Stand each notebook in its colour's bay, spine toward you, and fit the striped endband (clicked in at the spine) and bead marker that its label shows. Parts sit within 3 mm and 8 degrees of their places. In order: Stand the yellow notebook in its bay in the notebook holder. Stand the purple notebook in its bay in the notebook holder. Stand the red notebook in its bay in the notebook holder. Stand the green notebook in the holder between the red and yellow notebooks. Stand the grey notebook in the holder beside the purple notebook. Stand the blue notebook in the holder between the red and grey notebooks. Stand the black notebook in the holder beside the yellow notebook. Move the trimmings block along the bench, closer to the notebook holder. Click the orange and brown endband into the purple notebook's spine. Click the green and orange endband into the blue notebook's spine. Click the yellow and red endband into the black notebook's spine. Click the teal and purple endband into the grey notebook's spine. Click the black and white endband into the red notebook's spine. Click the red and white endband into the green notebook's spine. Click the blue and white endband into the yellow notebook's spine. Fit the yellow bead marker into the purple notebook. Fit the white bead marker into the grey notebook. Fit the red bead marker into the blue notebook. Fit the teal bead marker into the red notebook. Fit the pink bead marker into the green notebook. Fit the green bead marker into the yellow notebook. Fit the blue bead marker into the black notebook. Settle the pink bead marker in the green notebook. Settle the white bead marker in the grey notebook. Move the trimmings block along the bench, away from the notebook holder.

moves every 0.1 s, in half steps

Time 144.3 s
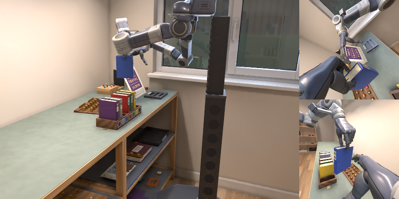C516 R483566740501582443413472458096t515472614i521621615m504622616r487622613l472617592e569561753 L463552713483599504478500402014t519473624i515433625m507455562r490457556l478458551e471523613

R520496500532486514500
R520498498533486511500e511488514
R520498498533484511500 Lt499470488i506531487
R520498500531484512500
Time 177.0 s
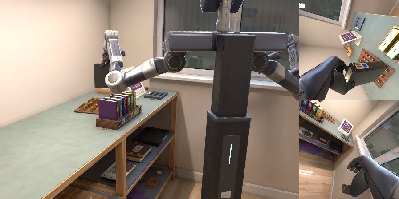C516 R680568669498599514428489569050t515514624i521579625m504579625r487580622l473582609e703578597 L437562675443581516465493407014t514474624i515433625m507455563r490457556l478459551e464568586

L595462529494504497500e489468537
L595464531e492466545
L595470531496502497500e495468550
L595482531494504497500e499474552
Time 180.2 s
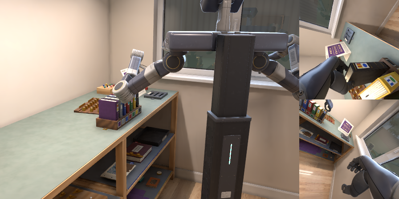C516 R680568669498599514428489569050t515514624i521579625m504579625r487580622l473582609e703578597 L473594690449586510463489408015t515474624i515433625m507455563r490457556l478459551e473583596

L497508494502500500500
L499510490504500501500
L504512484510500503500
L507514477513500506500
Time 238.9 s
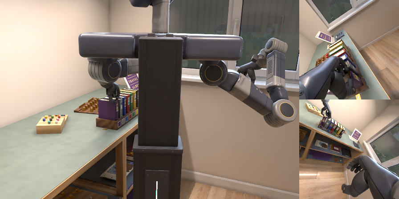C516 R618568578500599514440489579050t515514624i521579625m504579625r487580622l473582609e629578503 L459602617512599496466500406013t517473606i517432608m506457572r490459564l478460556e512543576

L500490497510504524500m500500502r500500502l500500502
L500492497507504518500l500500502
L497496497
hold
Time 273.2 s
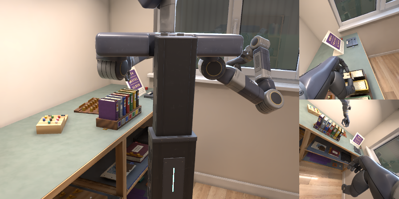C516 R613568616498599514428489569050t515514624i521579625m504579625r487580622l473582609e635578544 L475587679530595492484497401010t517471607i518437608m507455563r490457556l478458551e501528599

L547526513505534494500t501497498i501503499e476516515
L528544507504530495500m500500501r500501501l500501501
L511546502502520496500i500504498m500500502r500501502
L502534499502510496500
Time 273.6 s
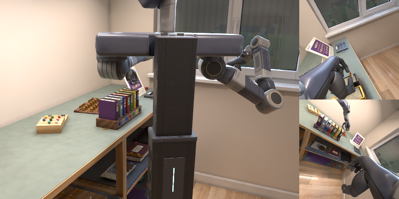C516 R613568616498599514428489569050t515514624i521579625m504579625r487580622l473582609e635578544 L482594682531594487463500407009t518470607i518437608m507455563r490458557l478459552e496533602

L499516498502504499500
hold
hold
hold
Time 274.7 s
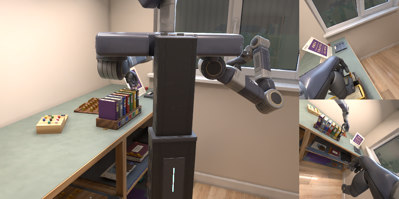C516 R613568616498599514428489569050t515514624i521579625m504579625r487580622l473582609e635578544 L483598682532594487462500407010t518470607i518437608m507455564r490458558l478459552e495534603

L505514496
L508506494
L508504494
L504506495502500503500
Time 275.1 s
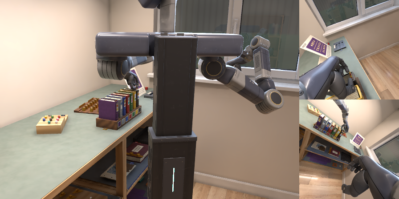C516 R613568616498599514428489569050t515514624i521579625m504579625r487580622l473582609e635578544 L484600681532594487463499407009t518470607i518437608m507455564r490458558l478459552e496536602

L504506495508500514500
L504504495512500526500e543498478
L502504496512500526500
L502502496509500519500t499498499i501503499
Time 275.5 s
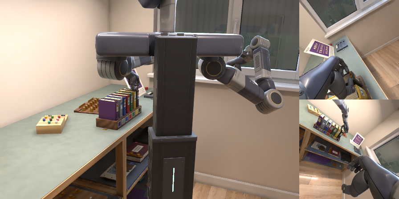C516 R613568616498599514428489569050t515514624i521579625m504579625r487580622l473582609e635578544 L485601681516599494463501407009t518470607i518437608m507455564r490458558l478459552e504536599

L499502496503500510500t499499500i500501500
L498500497t500501500i500499500
Lt500503501i499498500
Lt500504500i499496500
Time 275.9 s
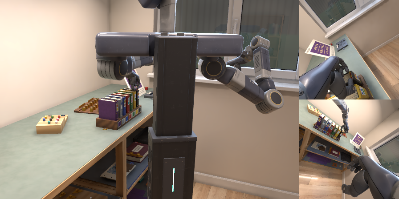C516 R613568616498599514428489569050t515514624i521579625m504579625r487580622l473582609e635578544 L484601681513599495463500407012t517472607i517435608m507455564r490458558l478459552e506536597

Lt500503500m500500502r500501501l500500501
Lt500501499i500498500m500501505r500500503
Lm500500506r500500504l501502505
Lm500500506r500501503
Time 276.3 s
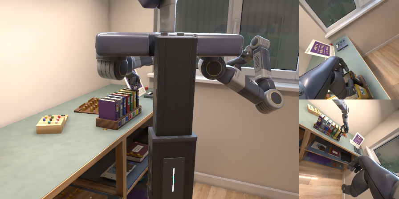C516 R613568616498599514428489569050t515514624i521579625m504579625r487580622l473582609e635578544 L484601681513599495463500407015t517474606i517433608m507456570r490458561l478460555e506536597

Lm500501505r500500502l500500503
Lr500500502l500500503
Lr500500502
Lr500500502
L498498497502500503500r500500502l501500501
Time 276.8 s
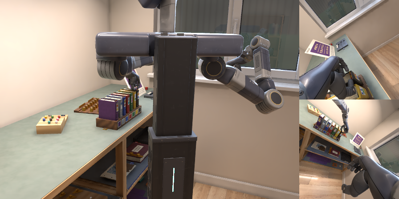C516 R613568616498599514428489569050t515514624i521579625m504579625r487580622l473582609e635578544 L484601681513599495463500407014t517474606i517433608m507457574r490459564l478461559e506536597

L499494498508504514500r500500502
L500492497510506525500t500496500i500504500r500501502
L502494496507504520500t500495500i500505500
Li500505500
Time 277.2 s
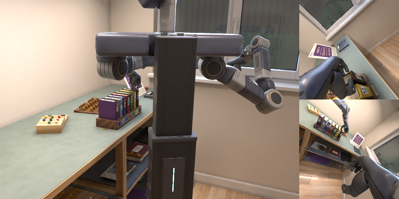C516 R613568616498599514428489569050t515514624i521579625m504579625r487580622l473582609e635578544 L484600681500600500461500408010t517471606i517436608m507457574r490459566l479461559e511537594

Lt500497500i501505500
L498500497i501505500
L500506497t500498500i501505500
L500512497t500498500i500505500
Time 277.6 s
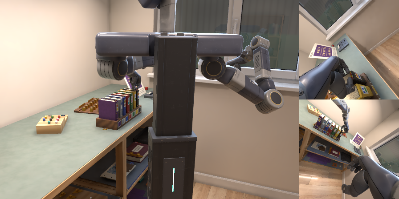C516 R613568616498599514428489569050t515514624i521579625m504579625r487580622l473582609e635578544 L484601681500600500461500408004t517468606i519442608m507457574r490459566l479461559e511538594

L499514496t500497500i500505500
L498518497500500500500t500496500
L498518497t500496500i500504501
Li500503501
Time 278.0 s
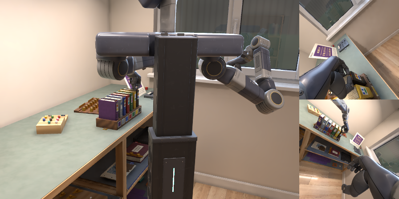C516 R613568616498599514428489569050t515514624i521579625m504579625r487580622l473582609e635578544 L485601682500600501461501408000t517464606i519446606m507457574r490459566l479461559e511539594

L496518495t500497501
Lt500497501
L497514492498498501500t500505501i498490502
L495494494498492501500t500512501i497481501e506490495
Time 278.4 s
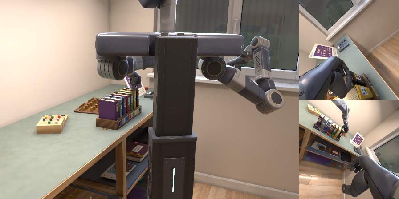C516 R613568616498599514428489569050t515514624i521579625m504579625r487580622l473582609e635578544 L485601682500600501462501408000t517461605i519447606m507457574r490459566l479461559e511539594

L492472493498484501500t500516502i497479501
L482452493500474500500t500512502
L469450488500466500500t500503500i500499500
L454466481500464500500i500504501
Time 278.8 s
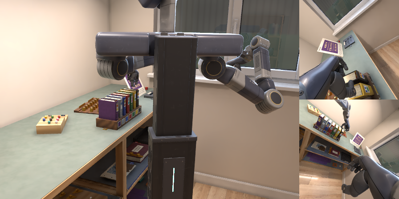C516 R613568616498599513428489569050t515514624i521579625m504579625r487580622l473582609e635578544 L481594680500600500479500402019t517476607i517428607m507457574r490459566l479461559e514535591

L439490478500464500500t500497499e503498498
L429512478500464500500e500504500
L425522478500462500500t500499500i500501500e498512501
L425524475500462500500e495520506
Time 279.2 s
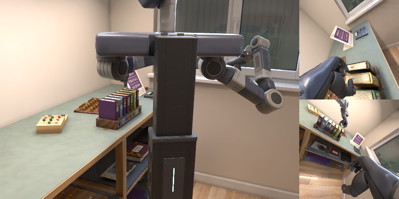C516 R613568616498599514428489569050t515514624i521579625m504579625r487580622l473582609e636578544 L467595676500600500507500400014t517474606i517432608m507457574r490459566l479461559e515535591

L427522474500464500500e491518509
L425522475501464502500e488520511
L424526474500464500500e487526512
L422524475500464500500e485518513
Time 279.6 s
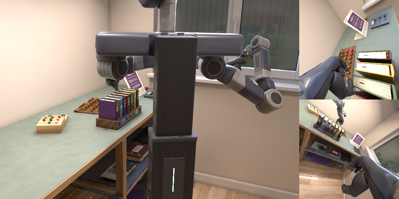C516 R613568616498599514428489569050t515514624i521579625m504579625r487580622l473582609e635578544 L451600671500600500534500406014t517474606i517432608m507457574r490459566l479461559e513540593

L425526475498462501500
L425524475500462500500
L422524475501464502500
L421524473501464502500e472524516
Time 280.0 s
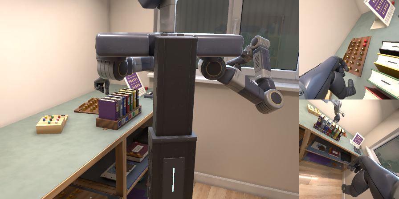C516 R613568616498599514428489569050t515514624i521579625m504579625r487580622l473582609e636578544 L434606666500600500559500420014t517474606i517432608m507457574r490459566l479461559e508545596

L422524475500464500500e470516517
L424526474500464500500
L424526474500464500500
L423522477500462500500
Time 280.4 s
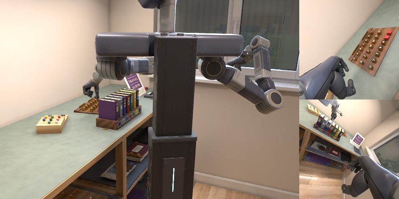C516 R613568616498599514428489569050t515514624i521579625m504579625r487580622l473582609e635578544 L417612661500600500579500439014t517474606i517432608m507457574r490459566l479461559e500550600

L425524475500462500500e455528516
L425524475500464500500e453524514
L425522475501464502500e451526514
L425524475501462502500e447530512
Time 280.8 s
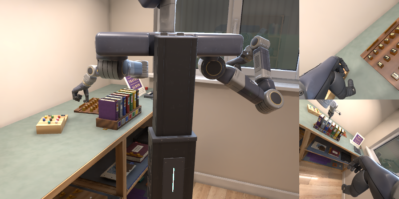C516 R613568616498599514428489569050t515514624i521579625m504579625r487580622l473582609e635578544 L401617656500600500593500464014t517474606i517432608m507457574r490459566l479461559e490556603

L426524477500462500500e440530509
L425524475500464500500e434526508
L425526475500464500500e432524505
L428528476500464500500e428522503
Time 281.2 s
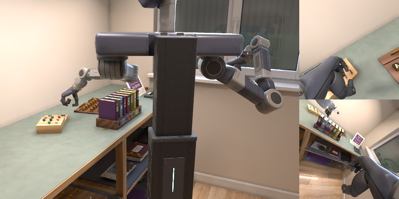C516 R613568616498599514428489569050t515514624i521579625m504579625r487580622l473582609e635578544 L385623651500600500600500491014t517474606i517432608m507457574r490459566l479461559e476561605

L435530478501466502500
L459536485503474500500
L485542493502482499500
L499526498
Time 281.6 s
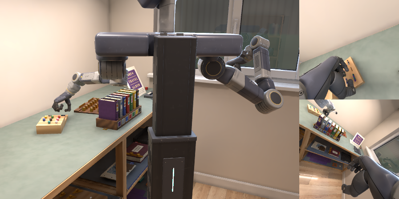C516 R612568616498599514428489569050t515514624i521579625m504579625r487580622l473582609e635578544 L375631648500600500599500511014t517474606i517432608m507457574r490459566l479461559e465566604

L500508497
L500498497501500502500
hold
hold
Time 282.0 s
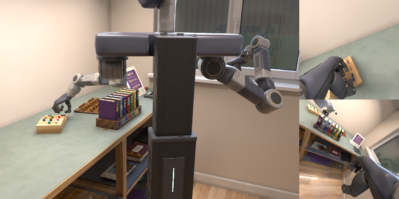C516 R613568616498599514428489569050t515514624i521579625m504579625r487580622l473582609e635578544 L376632648500600500599500512014t517474606i517432608m507457574r490459566l479461559e465567604

hold
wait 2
L498508501
L500516503
L499518498
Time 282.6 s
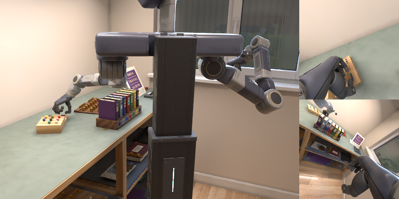C516 R613568616498599514428489569050t515514624i521579625m504579625r487580622l473582609e635578544 L376634649500600500599500512014t517474606i517432608m507457574r490459566l479461559e464568604

L499514498
L499508498
L500504497
L500502497
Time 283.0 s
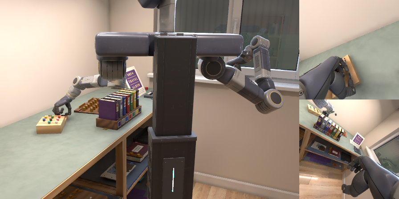C516 R613568616498599514428489569050t515514624i521579625m504579625r487580622l473582609e635578544 L375636649500600500599500512014t517474606i517432608m507457574r490459566l479461559e463569603

hold
Lt501497500i501505500
Lt501496500
Lt500496500i500505500
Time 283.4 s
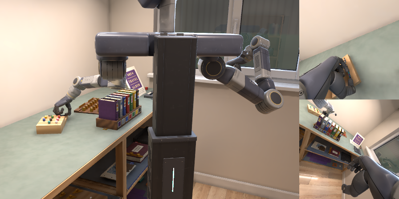C516 R613568616498599514428489569050t515514624i521579625m504579625r487580622l473582609e635578544 L376636649500600500599500512010t518472607i518436608m507457574r490459566l479461559e463569603

Lt500501500i500501500
Lt500499499i501503498r500500499
Lt500497498i501505497m500500497r500500497l500500498
Lt500494497i501506497
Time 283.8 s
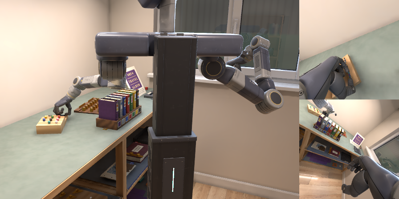C516 R613568616498599514428489569050t515514624i521579625m504579625r487580622l473582609e635578544 L376636649500600500599500512010t518471606i518437608m507457572r490459564l479461558e463569603

Lt500495498m500500497r500500497l501500497
Lt500494498i501507498m500500497r500500497
Lm500500497l501499498
Li501507497m500500497r500500497l500500498
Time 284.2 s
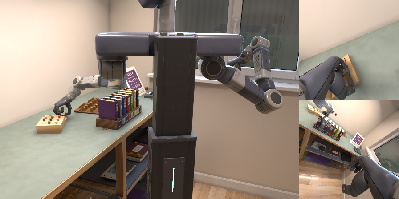C516 R613568616498599514428489569050t515514624i521579625m504579625r487580622l473582609e635578544 L376636649500600500599500512009t518471607i518437608m507457568r490460561l479460555e463569603

Lm500500497l500500498
Lm500500497r500500497l500500498
hold
L498502497m500500497r500499497l500499498
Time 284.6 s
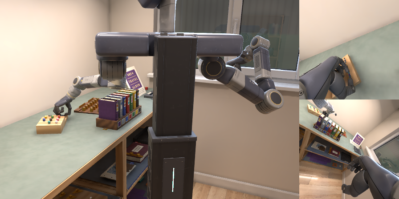C516 R613568616498599514428489569050t515514624i521579625m504579625r487580622l473582609e635578544 L376636649500600500599500512009t518471607i518437608m507457565r491460558l479460553e463569603

hold
hold
L499500496m500499499r499499499l500499499
L500498497
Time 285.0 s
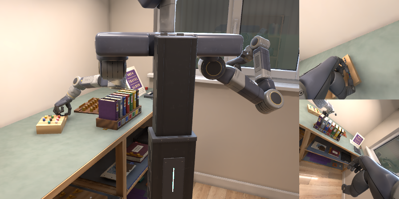C516 R613568616498599514428489569050t515514624i521579625m504579625r487580622l473582609e635578544 L376636648500600500599500512010t518471607i518437608m507456563r490458556l478459551e463569603

L499494498
L499490498
L499488498
L500484497500502500500
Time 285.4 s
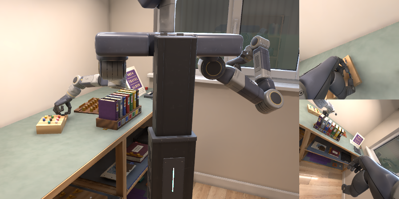C516 R613568616498599514428489569050t515514624i521579625m504579625r487580622l473582609e635578544 L376634649500600500599500512010t518471607i518437608m507456563r490458556l478459551e463569603

L502468496502508499500e514476509
L506454495502518496500
L526454491504526495500
L545462484504532495500
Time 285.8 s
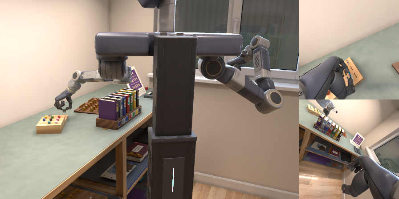C516 R612568616498599514428489569050t515514624i521579625m504579625r487580622l473582609e635578544 L380626648503600502600497497010t517471607i518437608m507456563r490458556l478459551e470562605

L556466481504536495500
L556468481504538495500e557452503
L554470483504538495500
L554472483502536493500
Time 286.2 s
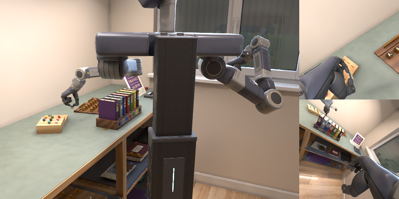C516 R613568616498599514428489569050t515514624i521579625m504579625r487580622l473582609e635578544 L392618644507600504595494469010t517471607i518437608m507456563r490458556l478459551e483553606

L554472483504536492500
L555472484504538492500
L554470485504538495500e528458494
L553470484504536495500e527464493
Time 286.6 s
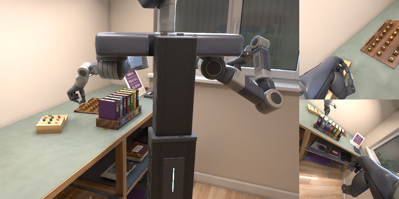C516 R613568616498599514428489569050t515514624i521579625m504579625r487580622l473582609e635578544 L405612642513599505583492444010t517471607i518437608m507456563r490458556l478459551e491544605

L554470483504536492500e522472493
L555470484504538492500e520472493
L555470484505538494500e517472493
L555470484505536494500e514474492
